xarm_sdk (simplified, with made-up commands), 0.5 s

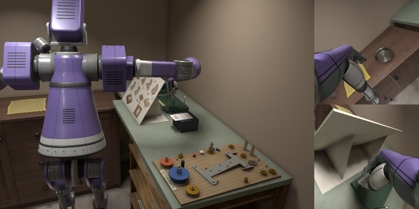R 356 -550 156, 4 2 -100, 76 64 4, 6, tips 15 37 124, 24 60 125, 6 56 125, -10 43 56. L 494 175 245, 0 0 -100, -100 0 0, 96, tips 15 12 123, 21 -106 124, 4 -106 125, -13 -107 122. Base. Camera -1115 -168 725, 90 -18 -39, -17 -98 4
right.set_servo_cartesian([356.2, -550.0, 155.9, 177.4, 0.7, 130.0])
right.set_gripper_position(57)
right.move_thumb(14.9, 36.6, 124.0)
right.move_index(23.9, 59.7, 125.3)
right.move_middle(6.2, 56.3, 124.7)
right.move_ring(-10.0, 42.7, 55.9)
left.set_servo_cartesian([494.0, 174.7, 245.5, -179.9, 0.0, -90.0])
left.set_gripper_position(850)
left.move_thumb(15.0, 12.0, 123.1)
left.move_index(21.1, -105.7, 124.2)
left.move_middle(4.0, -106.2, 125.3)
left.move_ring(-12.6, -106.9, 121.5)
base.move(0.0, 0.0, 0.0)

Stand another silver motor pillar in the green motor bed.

right.set_servo_cartesian([357.8, -549.7, 155.6, 177.5, 0.7, 130.0])
right.set_gripper_position(0)
right.move_thumb(16.1, 49.2, 120.1)
right.move_index(22.0, 51.9, 123.0)
right.move_middle(6.1, 52.1, 122.7)
right.move_ring(-10.0, 42.3, 56.0)
left.set_servo_cartesian([495.6, 174.9, 244.6, -180.0, 0.0, -90.0])
base.move(144.7, 21.4, 0.1)
